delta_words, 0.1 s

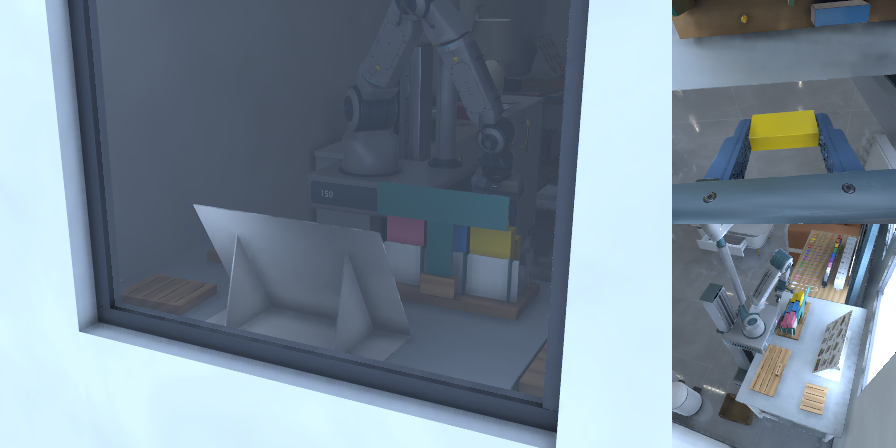R 380 580 1941, 12 96 23, -89 0 46, 53. Base. Camera 1507, 0 29 96, 100 1 0

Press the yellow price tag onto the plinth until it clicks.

R down 63 tipaway 0 close 10 B500500500
